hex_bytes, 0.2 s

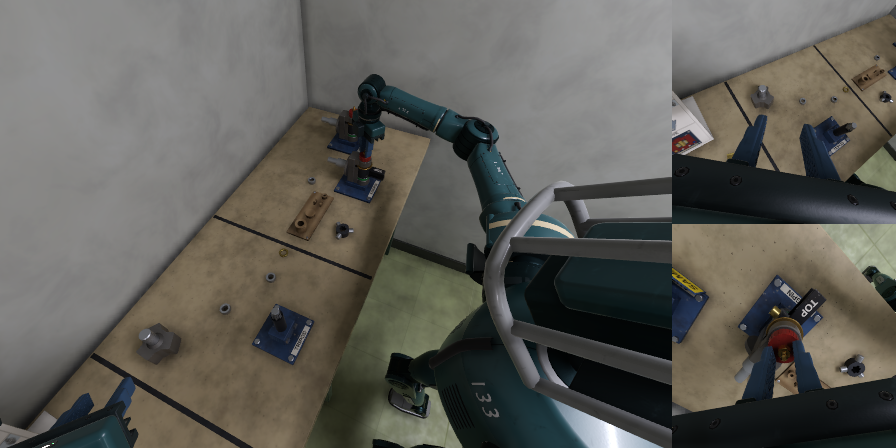R 99 649 786, 0 100 0, 49 0 -87, 22. L -296 453 59, -28 71 65, 92 1 39, 40. Base. Camera 819, 0 80 60, 100 0 0

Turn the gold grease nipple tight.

8008078018007FE2D6CD8800800800800800800A35800800800
